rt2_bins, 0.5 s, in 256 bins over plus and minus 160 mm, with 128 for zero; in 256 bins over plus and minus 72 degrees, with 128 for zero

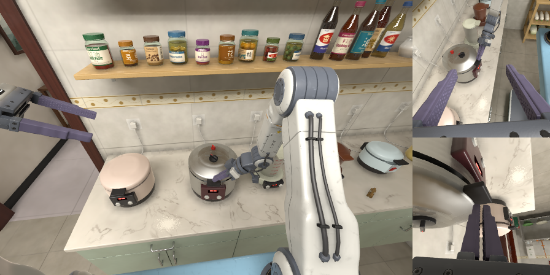R 691 -105 232, 27 59 -76, -85 51 9, 4. L 572 208 622, 22 -79 -57, -96 -27 0, 80. Camera 245 -10 827, 77 -9 -63, -12 -99 0

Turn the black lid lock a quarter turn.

0 167 124 165 102 143 111 121 128 128 128 128 128 128 0
